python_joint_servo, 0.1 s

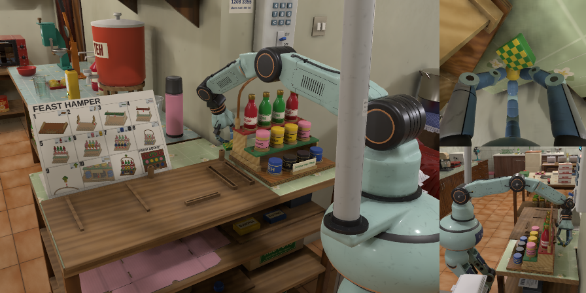R joints -5 66 48 -30 66 10, 654 -52 49, -2 -45 -89, 99 13 -9, 16, tips 0 -20 146, 16 11 145, -8 4 142. Torso joints 282. Base. Camera -483 810 634, 75 -53 -40, -56 -82 3
arm.servo_j([-0.089, 1.148, 0.833, -0.523, 1.150, 0.179])
arm.gripper.move(0.016)
arm.move_thumb(0.000, -0.020, 0.146)
arm.move_index(0.016, 0.011, 0.145)
arm.move_middle(-0.008, 0.004, 0.142)
torso.move(0.282)
base.move(0.000, 0.000, 0.000)

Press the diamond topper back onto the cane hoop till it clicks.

arm.servo_j([-0.091, 1.147, 0.832, -0.524, 1.153, 0.180])
arm.gripper.move(0.002)
arm.move_thumb(0.000, -0.012, 0.143)
arm.move_index(0.010, 0.001, 0.141)
